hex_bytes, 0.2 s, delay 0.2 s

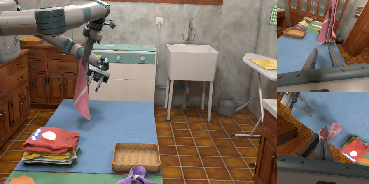R -248 315 1527, -31 93 20, 35 30 -89, 3. L -238 506 1698, -13 28 -95, -93 -37 1, 42. Base. Camera 1476, 1 30 95, 100 -3 0

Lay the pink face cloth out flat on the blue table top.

8147F67FE7B77A76D0FFF81A80581F79182B987AC7800800800
